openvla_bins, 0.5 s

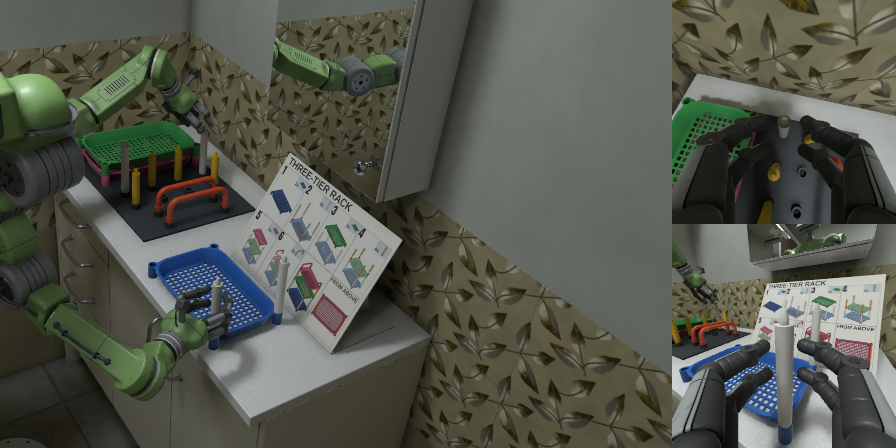R -250 160 1557, 41 -45 79, 90 32 -29, 29, tips 19 -22 146, 18 23 146, -18 23 146, -18 -22 146. L -384 -284 2078, 28 45 85, 75 44 -49, 34, tips 19 25 147, 18 -25 147, -18 -25 147, -18 25 147. Base. Camera 1142, 14 -83 -54

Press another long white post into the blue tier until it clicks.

124 143 94 115 126 140 67 128 126 128 128 129 128 128 129 128 128 126 128 128 128 128 128 128 128 67 128 128 128 128 128 128 128 128 128 128 128 128 128 128 128
